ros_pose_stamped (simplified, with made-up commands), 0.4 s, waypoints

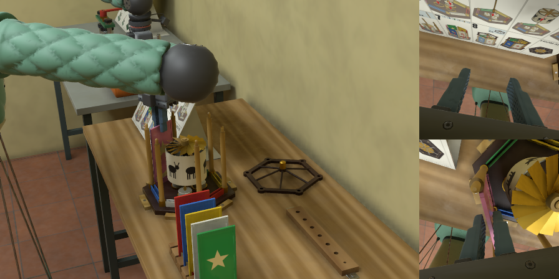R 574 -68 189, 1 0 -100, 51 -86 0, 12. L 607 225 272, 0 0 -100, 0 -100 0, 50. Base. Camera 193 -1670 920, 28 86 -43, 94 -33 -4
right_pose: {position: {x: 0.5739, y: -0.0684, z: 0.1895}, orientation: {x: 0.965, y: 0.263, z: 0.003, w: 0.001}}
right_gripper: {position: 0.0121}
left_pose: {position: {x: 0.6068, y: 0.2247, z: 0.2717}, orientation: {x: 1.000, y: -0.002, z: -0.002, w: 0.001}}
left_gripper: {position: 0.0503}
base: {forward: 0.0000, left: 0.0000, turn_left: 0.000}

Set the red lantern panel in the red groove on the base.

right_pose: {position: {x: 0.5719, y: -0.0947, z: 0.2484}, orientation: {x: 0.969, y: 0.245, z: -0.001, w: 0.000}}
left_pose: {position: {x: 0.6066, y: 0.2250, z: 0.2717}, orientation: {x: 1.000, y: -0.002, z: -0.001, w: 0.000}}
